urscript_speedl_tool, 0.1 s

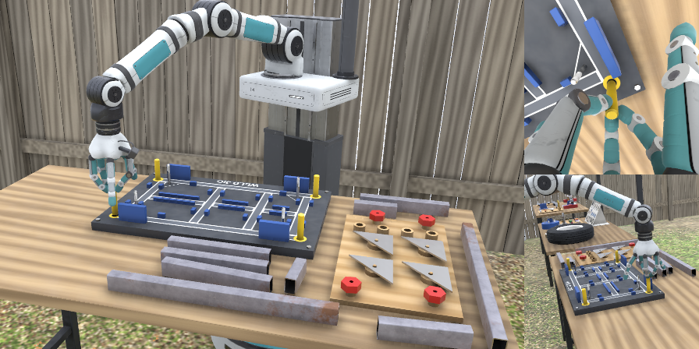R -380 517 1251, -1 100 0, -100 -1 6, 9, tips 0 -12 145, 98 -32 141, 7 11 146, -8 10 146, -89 -29 145. Base. Camera 597, 1 35 94, 100 -2 0

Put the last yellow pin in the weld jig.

speedl(in_tool([-0.001, 0.000, 0.024, 0.00, 0.00, 0.00]), a=5)
rq_move(255)
set_thumb([0.000, 0.000, 0.000])
set_index([0.000, 0.000, 0.000])
set_middle([0.000, 0.000, 0.000])
set_ring([0.000, 0.000, 0.000])
set_little([0.000, 0.000, 0.000])
set_base([0.000, 0.000, 0.00])
